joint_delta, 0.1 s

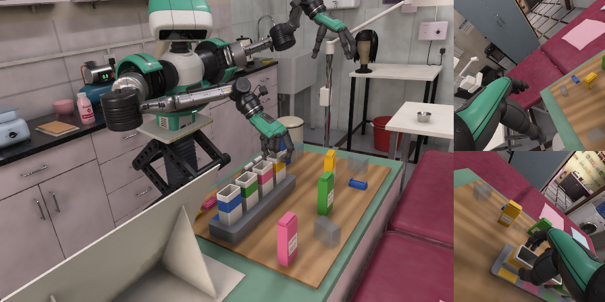R joints 98 52 -89 115 55 -74 68, 545 -139 124, 1 1 -100, 100 0 1, 46, tips 15 16 124, 24 77 125, 6 77 125, -10 41 61, -22 39 55. L joints 116 42 -73 89 75 -93 45, 584 168 365, 1 -1 -100, -100 0 -1, 96, tips 15 12 123, 21 -106 124, 4 -106 125, -13 -107 122, -28 -104 102. Torso joints 209. Base. Camera 997 -918 546, -58 71 -40, 79 60 -9

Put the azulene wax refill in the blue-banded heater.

R511489510505511478507501t499500500i499500500m500500500r500499505l501500501 L500501500500500500500500
